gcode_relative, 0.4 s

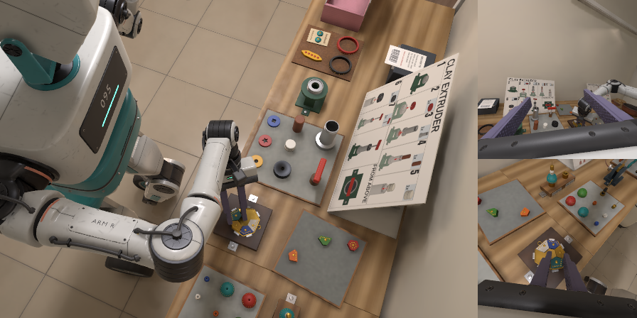R 427 -93 41, 22 -45 -87, -90 -44 0, 28. L 266 321 391, 81 -58 -7, -53 -78 33, 128. Base. Camera 481 -360 1011, -7 40 -91, 98 19 1

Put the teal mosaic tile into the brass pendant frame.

T1 G91 G1 X-1.8 Y-0.4 Z-2.2 A0.0 B0.0 C0.0 S22.6
